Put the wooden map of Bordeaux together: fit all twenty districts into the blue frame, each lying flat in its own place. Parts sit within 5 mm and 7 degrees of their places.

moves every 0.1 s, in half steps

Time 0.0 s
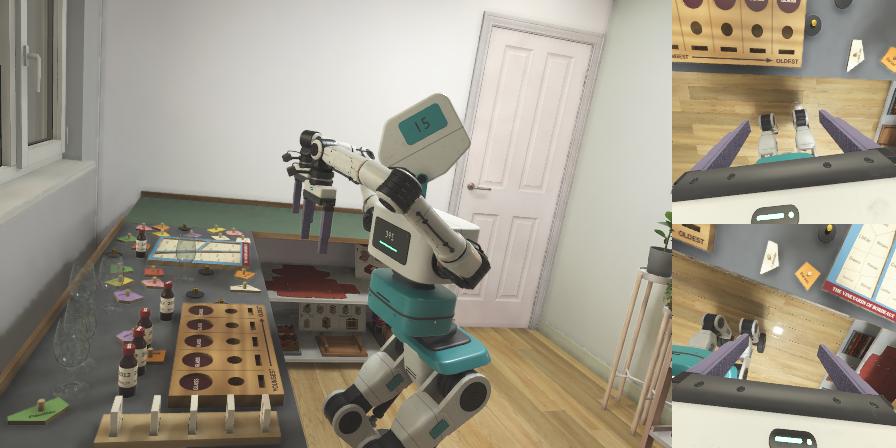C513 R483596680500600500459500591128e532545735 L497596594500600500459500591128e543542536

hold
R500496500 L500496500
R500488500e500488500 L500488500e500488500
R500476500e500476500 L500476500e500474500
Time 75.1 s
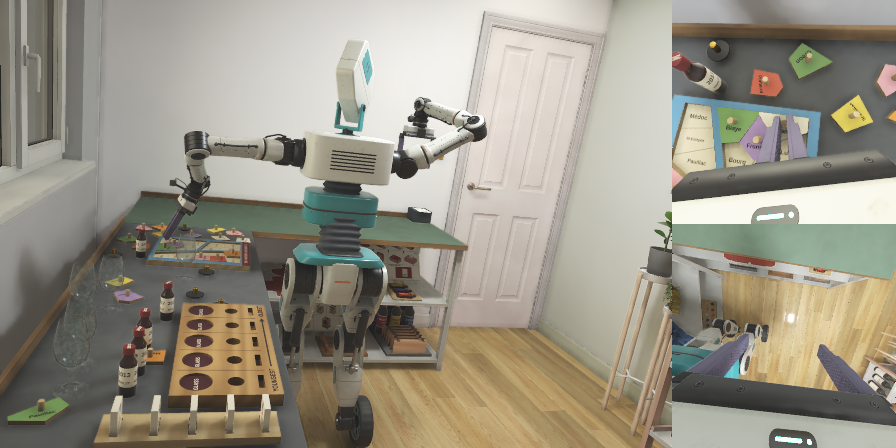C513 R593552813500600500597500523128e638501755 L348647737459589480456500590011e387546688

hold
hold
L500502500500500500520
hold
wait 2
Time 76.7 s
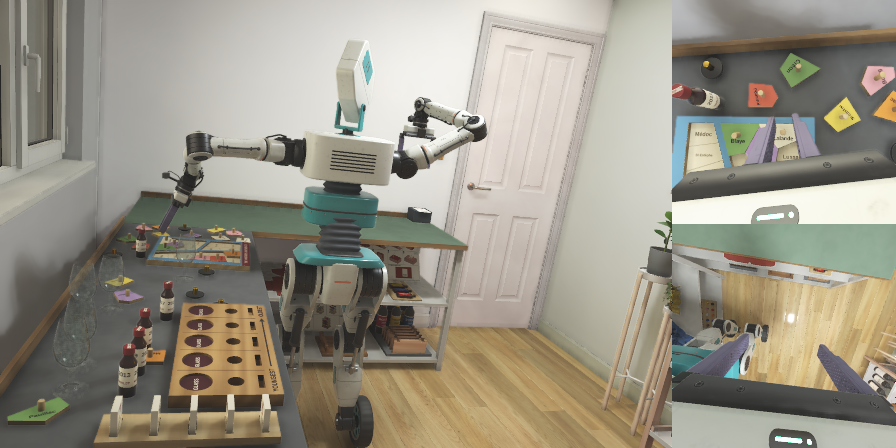C513 R593552813500600500597500523128e638502755 L341639737463592489470500595031e390546681

L414480504503526488500
L402492505503526488500e489504521
L400504505503526490500e478508541
L406516505501526490500e475508555
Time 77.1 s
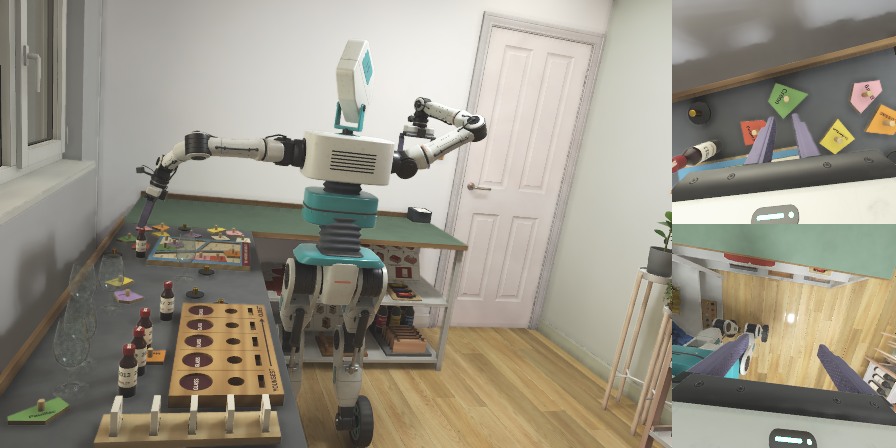C513 R593552813500600500597500523128e638502755 L321638738470595497488500599031e388546686

L426524502501524490500
L450524503500520492500
L474518501500514496500
L490510499500508500500
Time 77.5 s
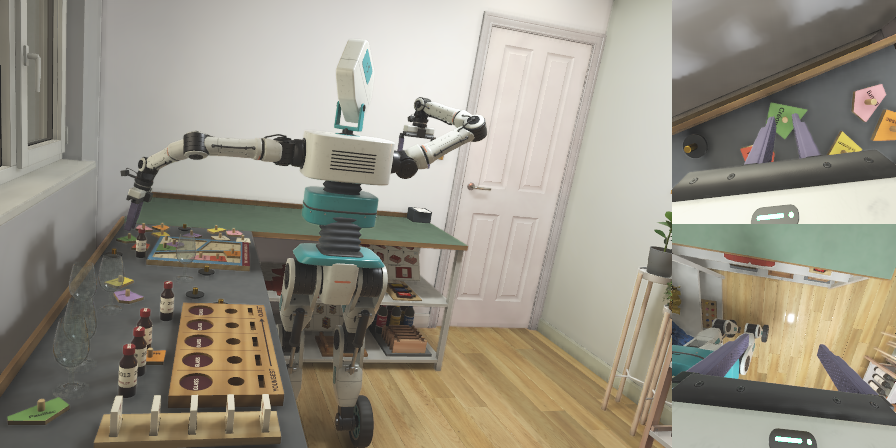C513 R593552813500600500597500523128e638502755 L311643739476597501501499600031e383547697

hold
L500502500500500500500
hold
hold
hold
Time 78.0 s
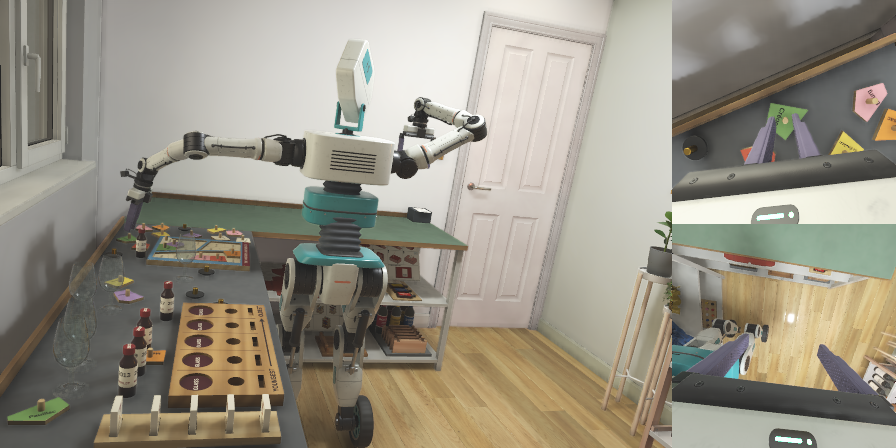C513 R593552813500600500597500523128e638501755 L311643739476597501502499600031e383547697

L500510502
L500520502
L500528502
L500530502
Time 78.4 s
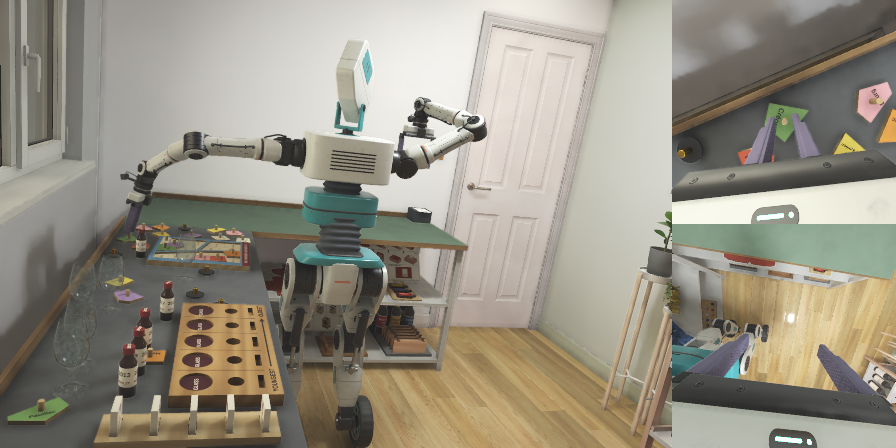C513 R593552813500600500597500523128e638501755 L311647739476597501502499600031e382547700

L498524500
L500516500
hold
hold
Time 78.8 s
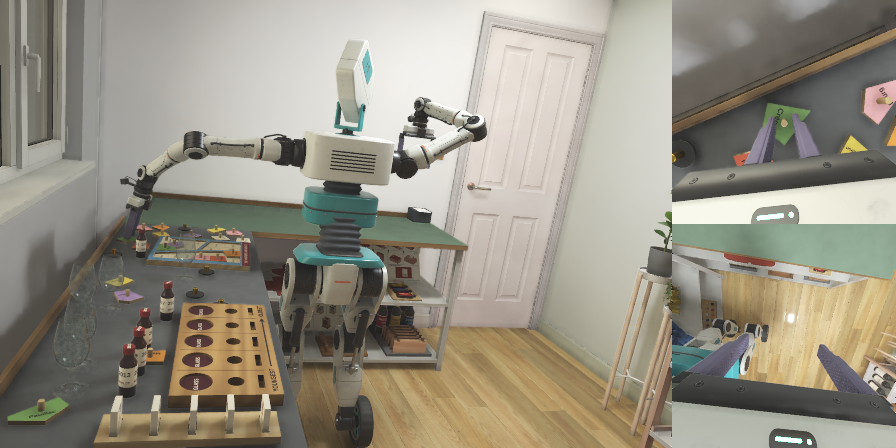C513 R593552813500600500597500523128e638501755 L311651739476597501502500600031e382548702

hold
L500500500500500500469
hold
hold
hold
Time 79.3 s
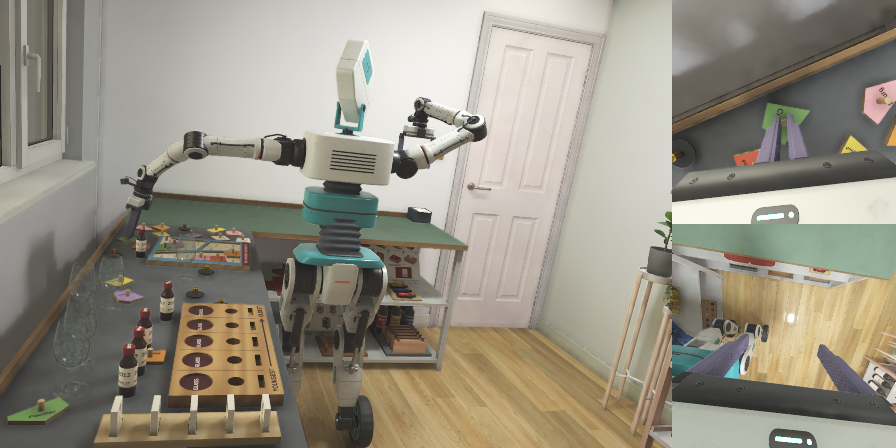C513 R593552813500600500597500523128e638501755 L311651739476597501502500600011e382548702

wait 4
L500496500500498500500
L500490500500494500500
L500474500500486500500
L502460500500478500500
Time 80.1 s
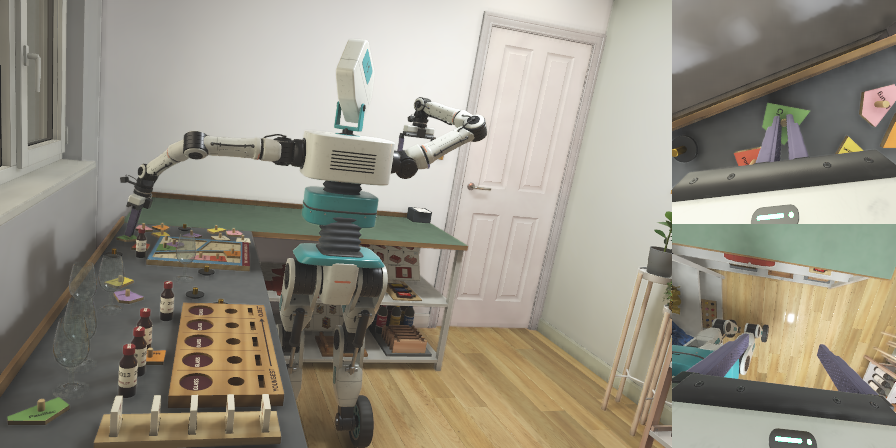C513 R593552813500600500597500523128e638501755 L311648739476597500496499600011e382547701

L506452498500470500500
L512452499500464500500
L528462495500462500500
L542476496500462500500
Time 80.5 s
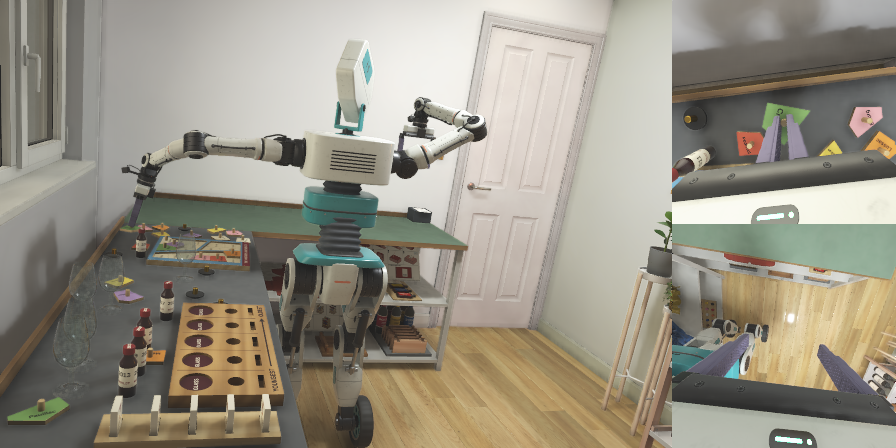C513 R593552813500600500597500523128e638501755 L314638739476597494471499596011e383547696

L550488495500460500500
L556492495500460498500
L558494493500462498500
L558494493500462498500e509504480
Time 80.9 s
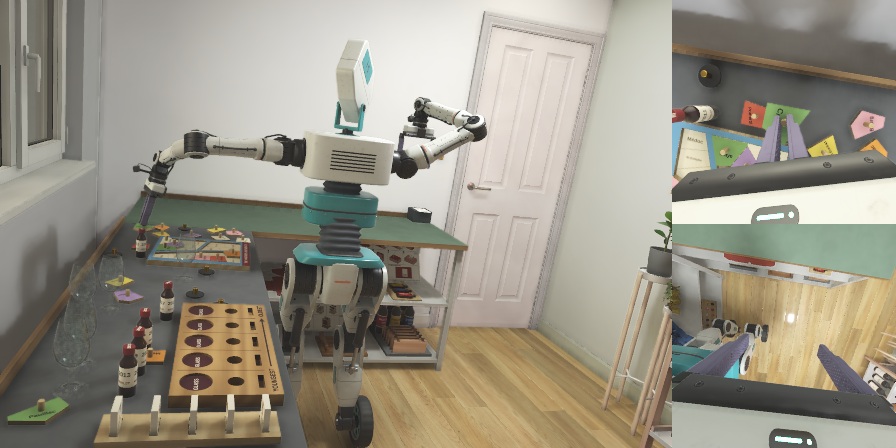C513 R593552813500600500597500523128e638501755 L326636737479597487445499583011e385546691

L558494495500460498500e507504484
L558494495500460498500e507504486
L558494495500460500500
L558494493500460500500
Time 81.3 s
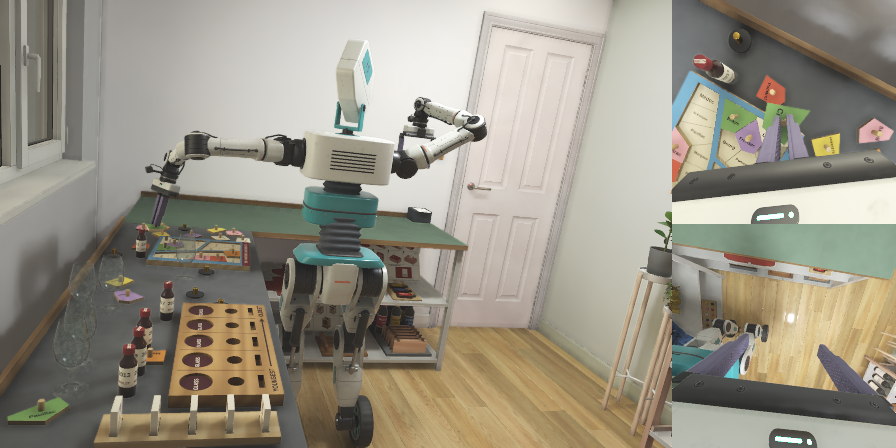C513 R593552813500600500597500523128e638501755 L339634736484597482423499563011e387547687

L558494495500462498500
L558494495500462498500
L558496495500460498500
L558500495500460500500
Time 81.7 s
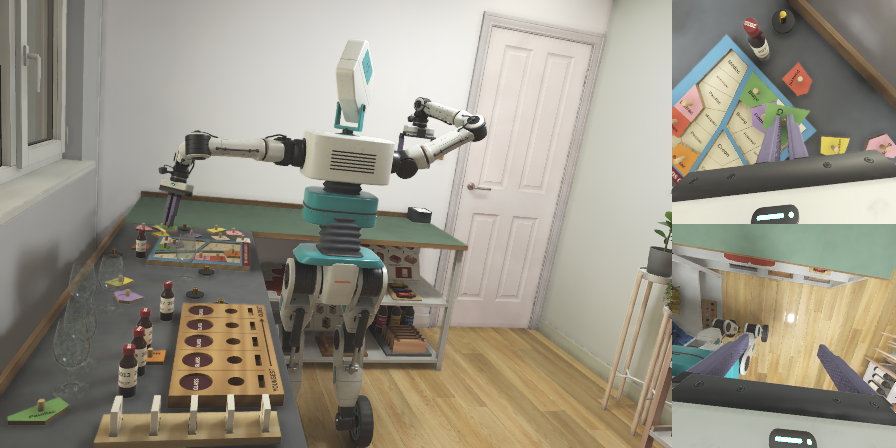C513 R593552813500600500597500523128e638501755 L352633735490597478407499538011e389546684

L558504495500462500500e507506490
L558506493500462498500e507508488
L558506495500460498500
L558508495500460500500
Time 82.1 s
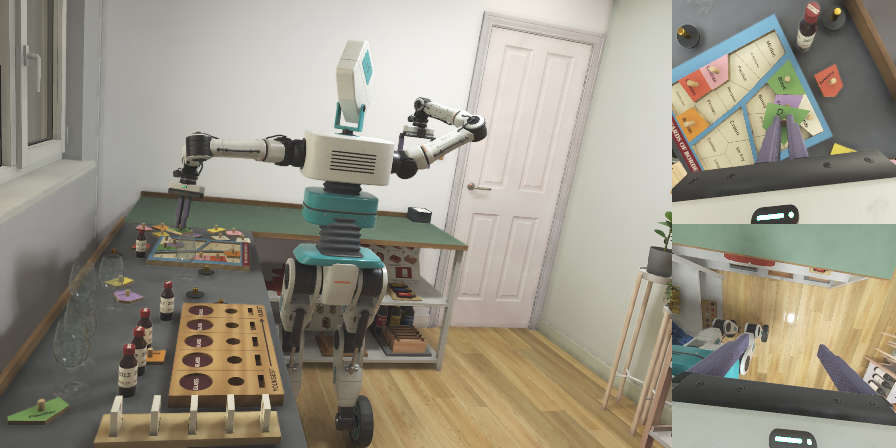C513 R593552813500600500597500523128e638502755 L365634734497597476400499509011e390547682

L558508495500460500500
L558508493500462498500
L558506495500462498500e511506483
L558506495500460500500
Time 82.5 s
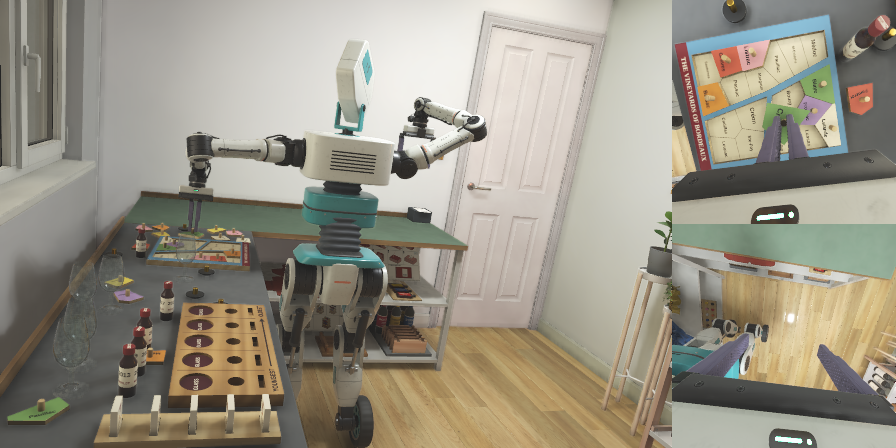C513 R593552813500600500597500523128e638501755 L377636733504597476402500480011e392547679

L558508495500460500500
L558508495500462498500
L552512497500462498500
L542518498500462500500e509506486
